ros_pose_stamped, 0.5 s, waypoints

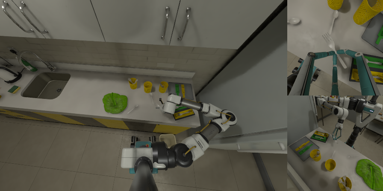R 414 -178 107, 37 3 -93, -3 -100 -4, 4, tips 0 -7 199, 11 6 200, -5 2 199. Base. Camera 62 -8 1006, 48 0 -88, 0 -100 0
pose: {position: {x: 0.4143, y: -0.1784, z: 0.1066}, orientation: {x: -0.982, y: 0.020, z: -0.188, w: 0.019}}
gripper: {position: 0.0038}
thumb: {thumb_x: 0.0000, thumb_y: -0.0069, thumb_z: 0.1990}
index: {index_x: 0.0114, index_y: 0.0064, index_z: 0.1996}
middle: {middle_x: -0.0046, middle_y: 0.0017, middle_z: 0.1993}
base: {forward: 0.0000, left: 0.0000, turn_left: 0.000}

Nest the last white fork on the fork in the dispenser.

pose: {position: {x: 0.3888, y: -0.3696, z: 0.0984}, orientation: {x: -0.950, y: -0.279, z: -0.106, w: -0.090}}
gripper: {position: 0.0000}
thumb: {thumb_x: 0.0000, thumb_y: -0.0029, thumb_z: 0.1977}
index: {index_x: 0.0029, index_y: 0.0023, index_z: 0.1967}
middle: {middle_x: 0.0023, middle_y: -0.0012, middle_z: 0.1965}
base: {forward: 0.0000, left: 0.0001, turn_left: 0.000}
